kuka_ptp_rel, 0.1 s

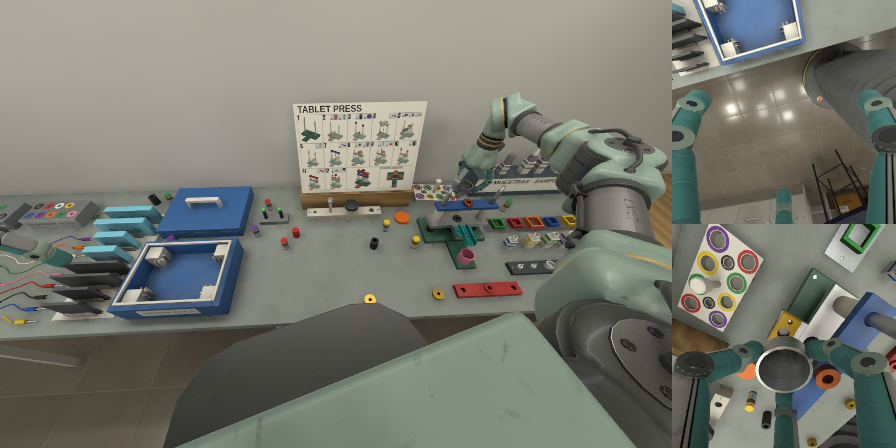R joints 83 63 -91 52 -119 100 -25, 502 -607 180, -1 0 -100, -96 27 1, 47, tips 0 -31 146, 27 16 146, -27 16 146. L joints 132 67 -96 122 -111 138 -83, 329 328 451, 0 0 -100, 0 -100 0, 142, tips 0 82 147, 71 -41 147, -71 -41 147. Torso joints 472. Base. Camera 98 -25 682, 59 -20 -78, -31 -95 0

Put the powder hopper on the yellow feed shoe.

R: PTP_REL {A1 -1.33, A2 -0.22, A3 0.42, A4 -0.31, A5 0.57, A6 -1.29, A7 0.45}
R: GRIP(31.8)
